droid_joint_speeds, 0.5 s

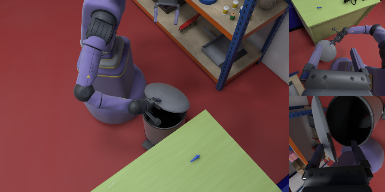R joints -13 59 0 99 -88 40 21, 322 -277 497, 41 46 -79, -44 -65 -61, 68. L joints 95 13 -41 110 -90 82 14, 349 -98 898, 1 -82 -57, -98 -12 15, 68. Torso joints 91. Camera 441 -854 1704, -13 46 -88, 98 16 -6

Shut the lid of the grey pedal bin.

[0.60, -0.55, -0.15, -1.34, 0.46, 0.40, -1.24, 0.01, 0.00, 0.00, 0.00, 0.00, 0.00, 0.00, 0.00, 0.00, 0.000]
